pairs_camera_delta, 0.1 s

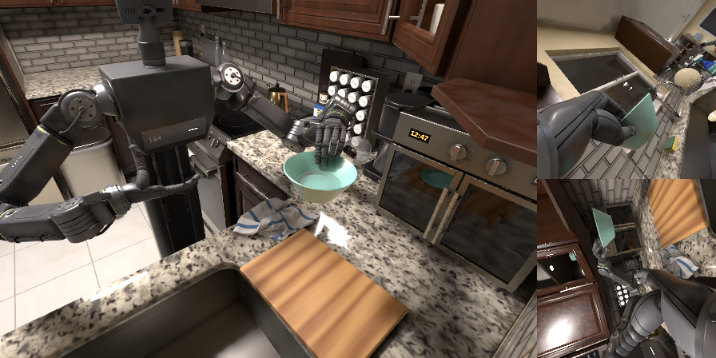R -213 -43 608, 35 -90 24, 81 42 40, 81, tips 12 -31 89, 18 110 90, 3 111 91, -11 111 88, -26 105 70. L 112 -40 617, -21 95 -23, 24 28 93, 0, tips 14 -35 104, 17 -47 106, 3 -46 105, -10 -50 102, -22 -55 91. Camera 628, 1 -82 -57

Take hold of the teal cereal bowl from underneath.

R: position x=+53 y=-9 z=-15 rotation rx=+11.7 ry=+1.5 rz=-3.9 thumb thumb_x=+0 thumb_y=+0 thumb_z=+0 middle middle_x=+0 middle_y=+0 middle_z=+0 little little_x=+0 little_y=+1 little_z=-1 | L: position x=-6 y=-42 z=-32 rotation rx=-0.6 ry=-2.9 rz=-1.9 thumb thumb_x=+2 thumb_y=-33 thumb_z=-21 index index_x=-1 index_y=+24 index_z=-12 middle middle_x=+1 middle_y=+10 middle_z=-5 ring ring_x=+0 ring_y=+3 ring_z=-1 little little_x=+0 little_y=+1 little_z=+0
